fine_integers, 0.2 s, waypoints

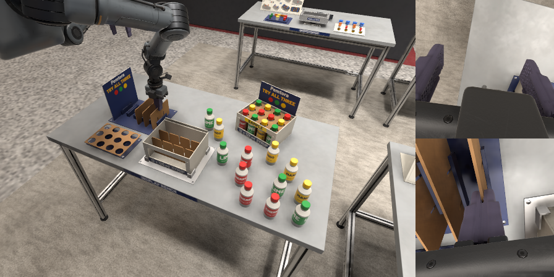R 405 -95 91, 0 0 -100, 28 -96 0, 2. L 576 392 285, 7 0 -100, 32 -95 2, 94. Base. Camera -197 -935 826, 55 48 -68, 66 -75 1
40496,-9494,9100,31083,4409,-35,181,57618,39213,28461,30905,5133,1027,9400,0,0,0

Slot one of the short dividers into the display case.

40494,-9494,10400,31082,4391,-10,31,57619,39210,28466,30905,5133,1027,9400,0,17,-2
